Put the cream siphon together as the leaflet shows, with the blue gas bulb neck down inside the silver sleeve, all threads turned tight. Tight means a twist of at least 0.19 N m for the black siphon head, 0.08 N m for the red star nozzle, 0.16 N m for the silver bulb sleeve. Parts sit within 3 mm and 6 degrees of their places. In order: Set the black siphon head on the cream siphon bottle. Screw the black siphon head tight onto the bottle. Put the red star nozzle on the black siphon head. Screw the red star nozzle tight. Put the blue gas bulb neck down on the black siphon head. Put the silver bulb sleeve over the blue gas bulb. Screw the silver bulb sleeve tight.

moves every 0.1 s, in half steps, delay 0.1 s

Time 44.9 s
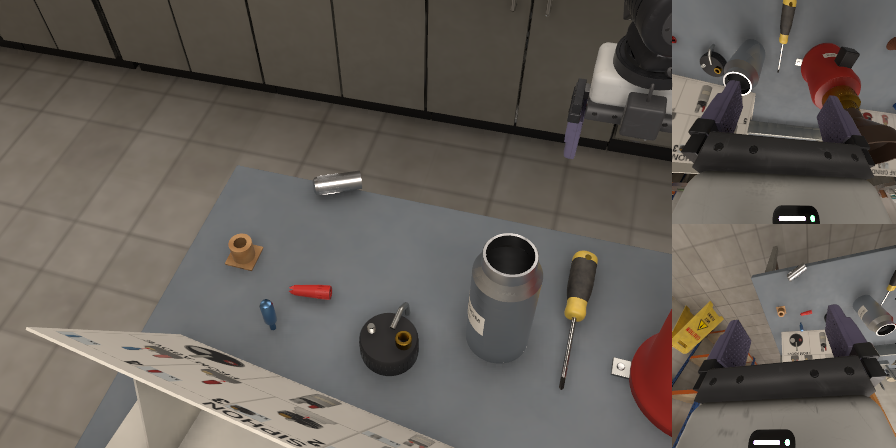C551 R476618452500600500594500467094e449596525 L558637374500600500594500467094e638604383

hold
R504510487500486500500 L499508501500518500500
R507526469500466500500e495506470 L499522504500544500500
R511542447500444500500e491512448 L496536507500570500500
R514554432500428500500 L495544509500590500500
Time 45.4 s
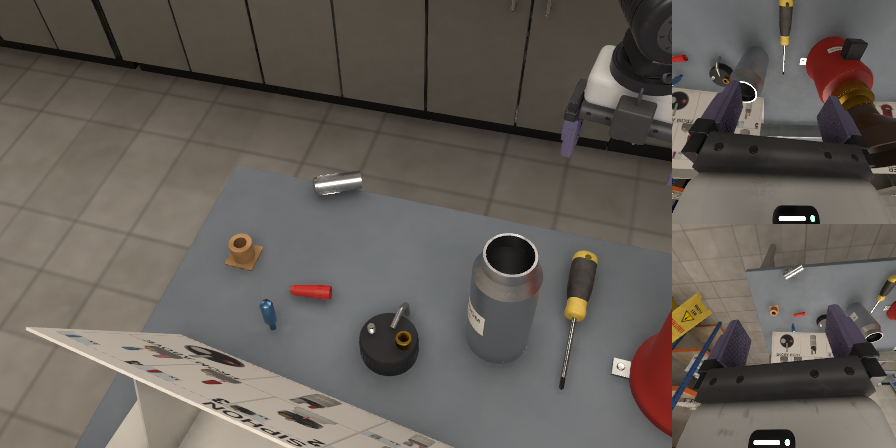C551 R477622447500600500599500483094e448596522 L558640374500600500585500448094e638606383

R517562423500418500500 L495550512500604500500
R518566421500414500500 L495554512500610500500e500536494
R517566420499414499500 L495554512501610499500e496534496
R518564419499412499500 L495552512500610497500e491528497
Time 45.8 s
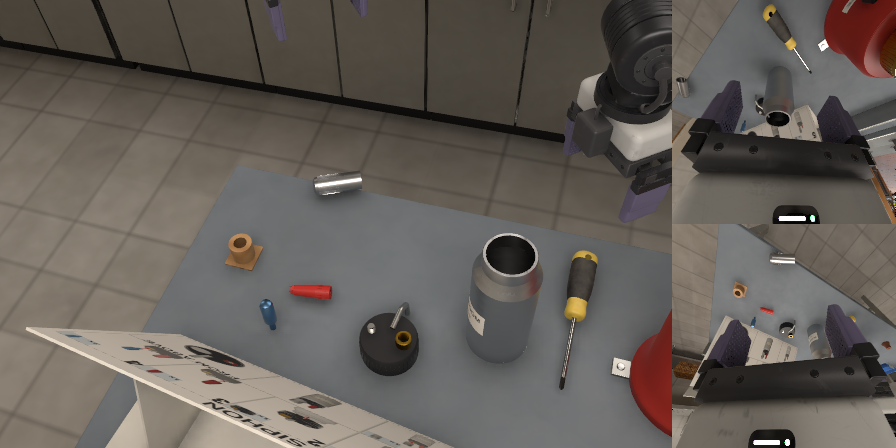C551 R480635431500600501591500541094e448596508 L556651377500600500526500403094e638613382

R518564419497412500500 L498552511498606487500
R518564419497414500500e517504417 L500548508492602476500
R517566417499414501500e520506417 L500546506482596464500
R517566417499412501500e521516416 L500542500467592456500
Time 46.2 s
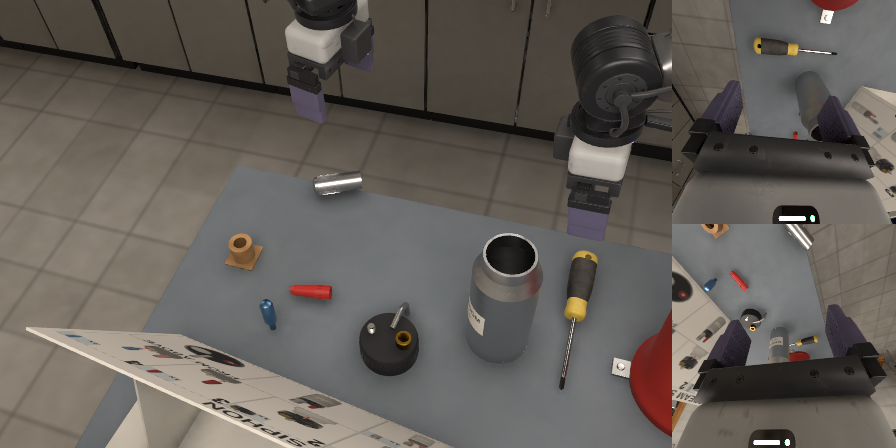C551 R484649414500600501548499588094e450597491 L556662379511599493451499413094e634618382

R518566419500412500500e522526417 L500538497454588455500
R518566419499412499500e527530418 L497536497446586461500
R518566419499412499500e530534421 L493534496438586470500
R518564419497414500500e534536422 L488532495434586480500
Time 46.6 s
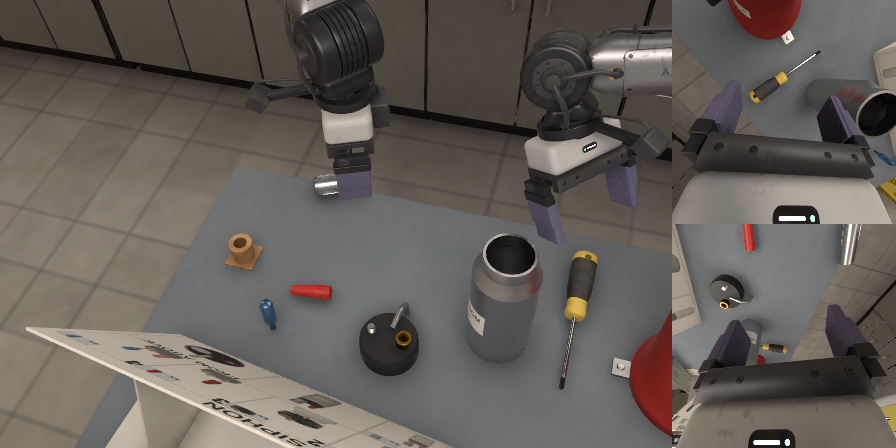C551 R488663397501600501486499599094e455602473 L556670378522583448408499461094e624614384

R518564419499414501500e538540424 L484532499433584493500
R517562420499414501500e541544426 L483530501435582502500
R517558423497418500500e543544433 L482528505438580511500e493490504
R514556426497424500500e544544438 L480524506444574519500e496498502
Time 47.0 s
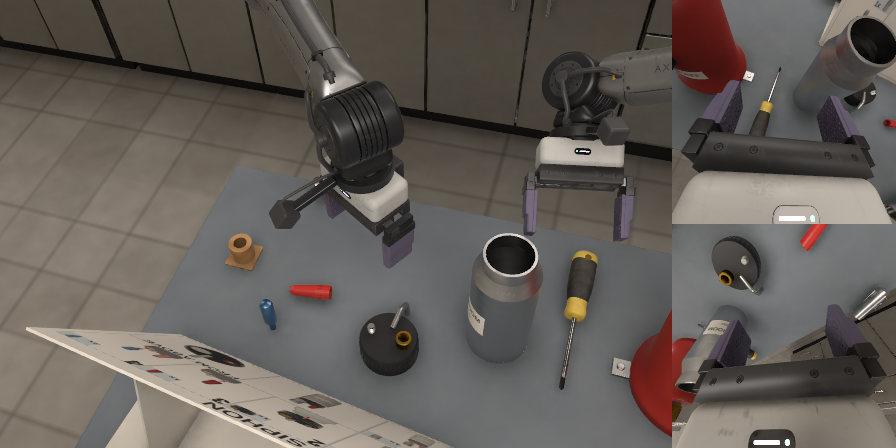C551 R492676380500600501430499571094e463610456 L552677378481547414402500522094e622611385

R512556432497428500500e546546442 L476526505451570523500e505526494
R513560436499432501500e549548444 L469532498460562526500e529570483
R512566443499440501500e549550450 L463538487468550525500e546598480
R508562459499458501500 L461538475481532518500
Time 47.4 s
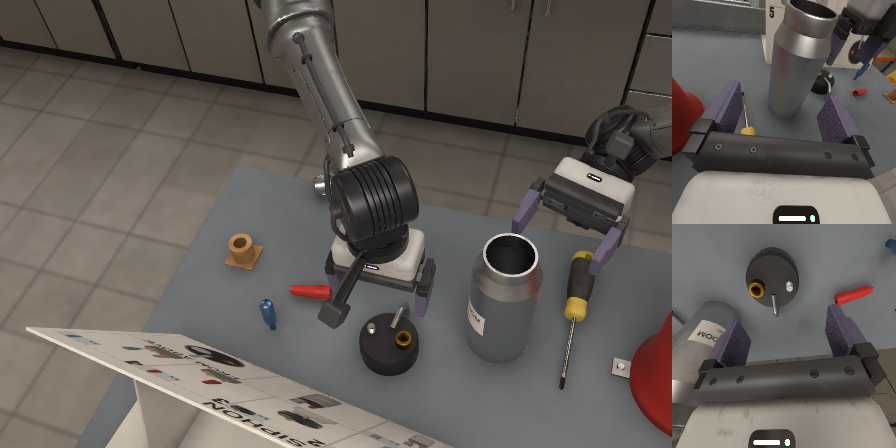C551 R495689366500600501404500527094e473621444 L547683378435512425424500565094e623616384

R502550477499476501500e518522484 L462532470490518510500e531578493
R497526489499488501500e512518490 L472516480e525554496
L493506490499500501500e515526498
R501502499 L500498497e503506500
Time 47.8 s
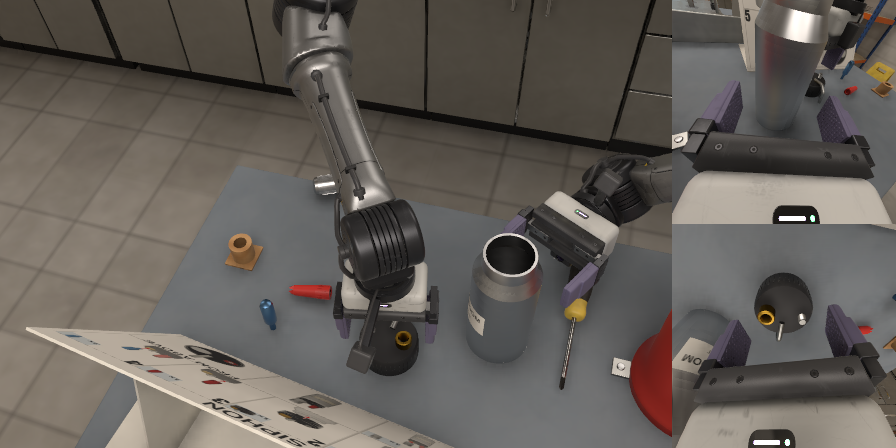C551 R496698362500600500401500511094e479628438 L540689374426502432432500574094e629632382

Le500500500
hold
hold
R499510499 L493500490e503508500
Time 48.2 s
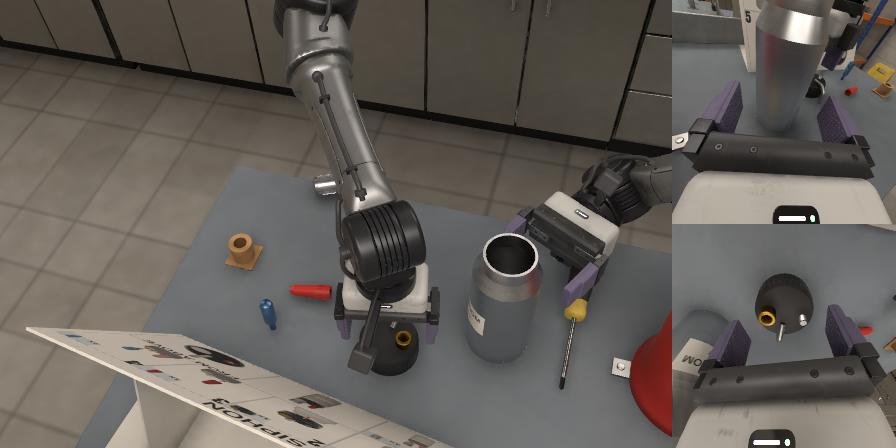C551 R496698362500600500401500511094e480628438 L540689374427502432432500573094e629632382

R499522499 L484500482e506514500
R500534500 L474500475e504524501
R500536500 L469500471e507528501
R499534499500502500500 L469502469e503532503
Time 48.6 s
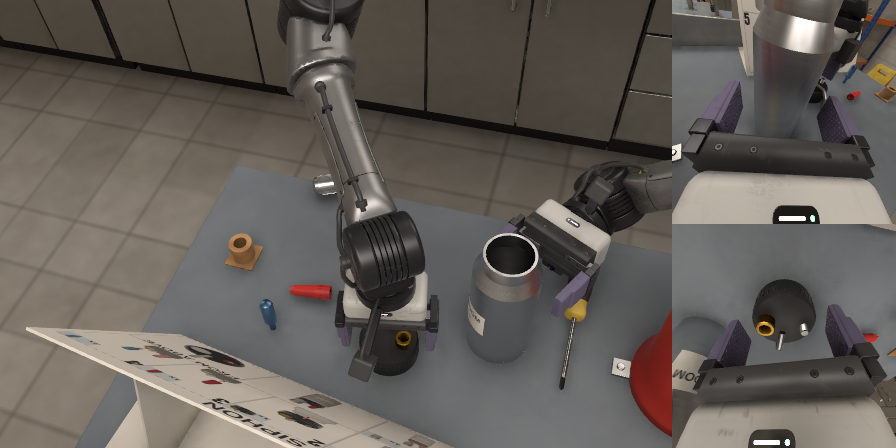C551 R496703362500600500401500511094e480631438 L536689370427502432432500573094e630635382

R500528500 L471502470
R500516500 L474500475
L477500481
L488500489
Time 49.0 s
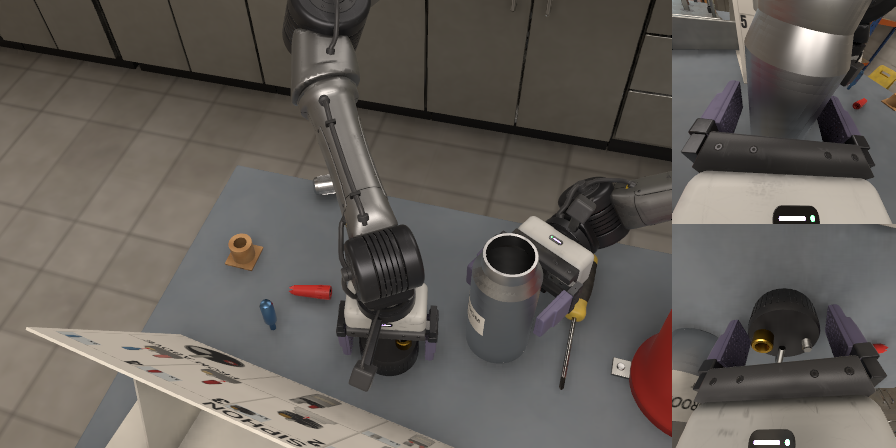C551 R495708362500600500401500512094e481634437 L530689364427502432432500573094e629639383

hold
hold
R500500500499500499472 L500500500499500501472
hold
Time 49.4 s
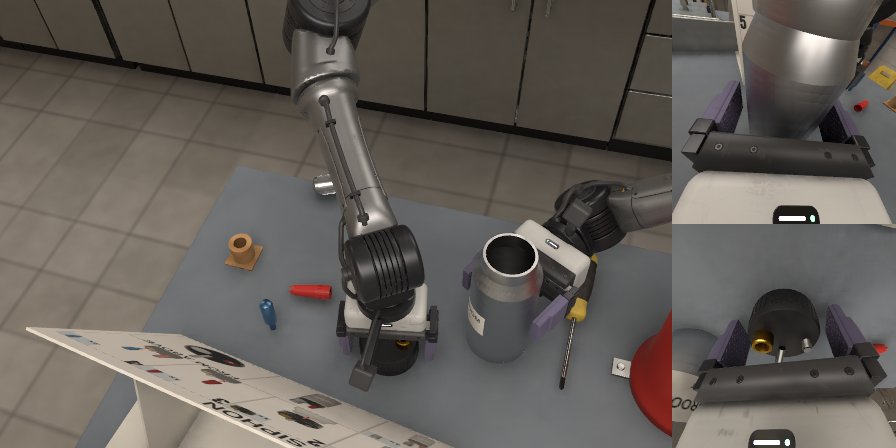C551 R496708362500600500401500512094e481634437 L529689363427502432432500573094e628639383

hold
hold
hold
hold
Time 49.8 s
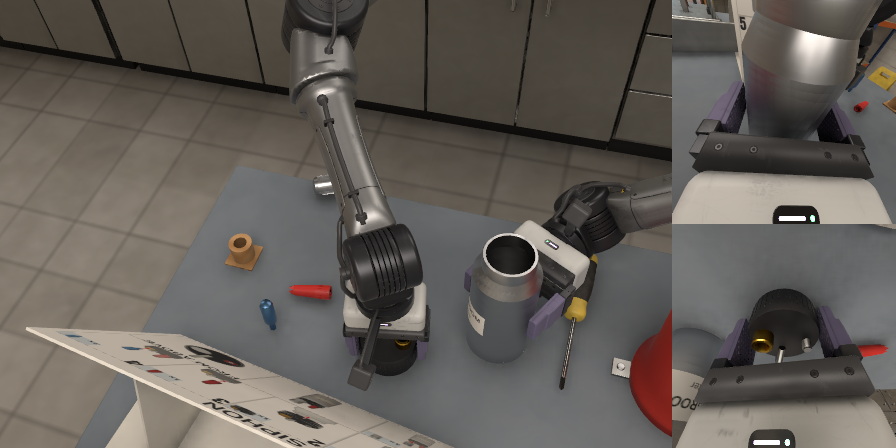C551 R495708362500600499401500512076e481634437 L529689363427501432432500573082e628640383

hold
hold
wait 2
R500476500
R500450500501504501500
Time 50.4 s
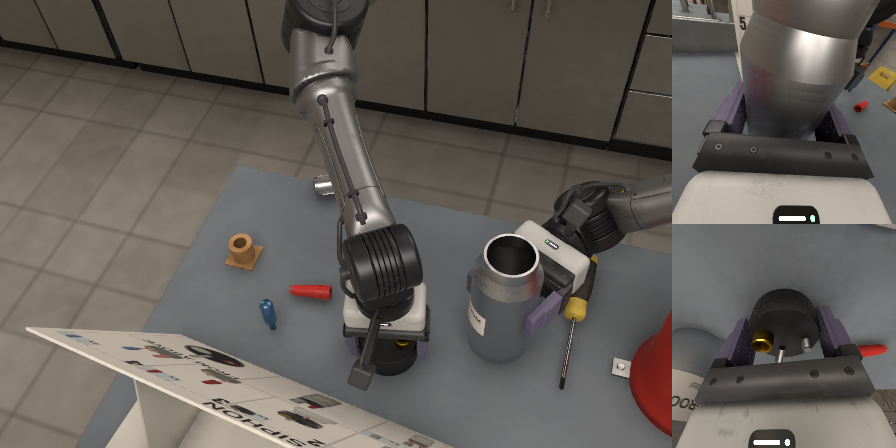C551 R495708362500600499401500512076e481635437 L529689363427501432432500573078e628640383

R500422497500514500500e490450505
R500406497501524499500
R499390499500536500500
R500386500500544500500 L500500500
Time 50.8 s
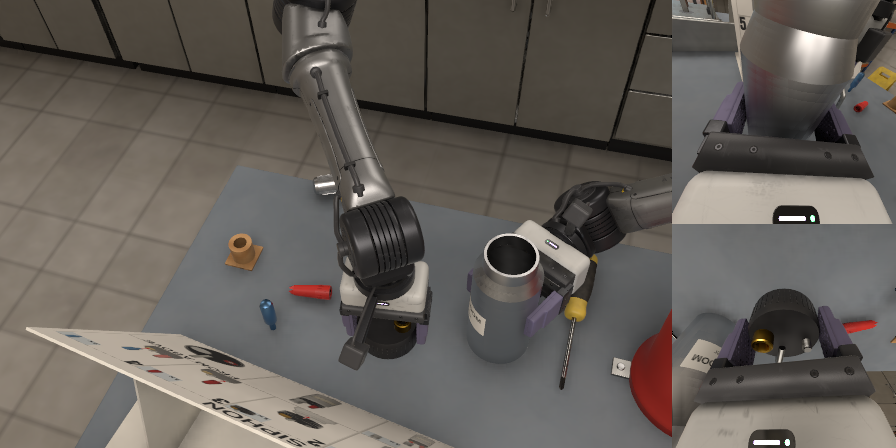C551 R496694361500600500402500521076e479626439 L529689363427501432432500573078e628639383

R500384500500550500500e497434509
R501386501501552499500e504432507
R513394501501552499500
R528410502501552501500
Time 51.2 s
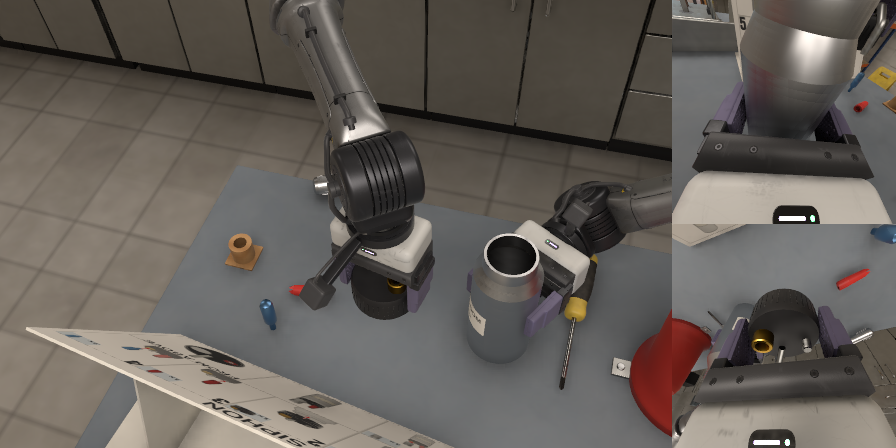C551 R496670361500600499416501554076e478612441 L529689363427501432432500573078e628640383

R554438504501552501500
R578462507500552500500e524464492
R598482509500552500500e531468488
R608494510500550500500e537476480
